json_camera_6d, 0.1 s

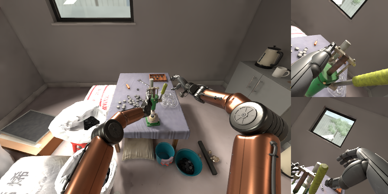R 171 -83 786, -54 17 82, -10 -98 14, 50, tips 12 8 105, 18 71 105, 3 71 105, -10 72 102. L 78 -24 893, 81 -34 47, 58 38 -72, 22, tips 46 -88 62, 22 -120 82, 4 -125 91, -15 -122 81. Camera 881, 0 -79 -62
{"right": {"position": [0.171, -0.083, 0.786], "rotation": [-0.835, 0.007, -0.551, -0.102, -0.985, 0.142], "gripper": 0.050, "thumb": [0.012, 0.008, 0.105], "index": [0.018, 0.071, 0.105], "middle": [0.003, 0.071, 0.105], "ring": [-0.010, 0.072, 0.102]}, "left": {"position": [0.078, -0.024, 0.893], "rotation": [-0.064, -0.861, -0.504, 0.576, 0.381, -0.723], "gripper": 0.022, "thumb": [0.046, -0.088, 0.062], "index": [0.022, -0.120, 0.082], "middle": [0.004, -0.125, 0.091], "ring": [-0.015, -0.122, 0.081]}}

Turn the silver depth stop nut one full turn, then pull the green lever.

{"right": {"position": [0.170, -0.083, 0.786], "rotation": [-0.834, 0.008, -0.551, -0.102, -0.985, 0.141], "gripper": 0.051, "thumb": [0.012, 0.008, 0.105], "index": [0.018, 0.071, 0.105], "middle": [0.003, 0.071, 0.105], "ring": [-0.010, 0.071, 0.102]}, "left": {"position": [0.079, -0.011, 0.880], "rotation": [-0.063, -0.834, -0.548, 0.612, 0.401, -0.681], "gripper": 0.021, "thumb": [0.046, -0.087, 0.063], "index": [0.022, -0.120, 0.081], "middle": [0.004, -0.122, 0.093], "ring": [-0.015, -0.123, 0.081]}}
